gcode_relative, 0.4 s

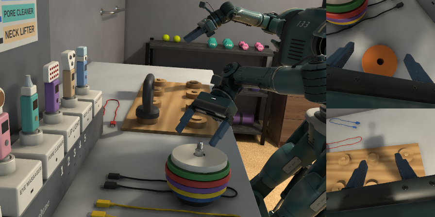R 454 -354 246, 79 6 -61, 8 -100 0, 60. L 454 331 76, 51 50 -69, 70 -71 0, 108. Base. Camera 554 1247 434, -1 -95 -30, -100 -1 6

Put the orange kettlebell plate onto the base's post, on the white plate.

T2 G91 G1 X0.2 Y-11.2 Z-17.6 A-0.2 B0.1 C0.5 S108.4
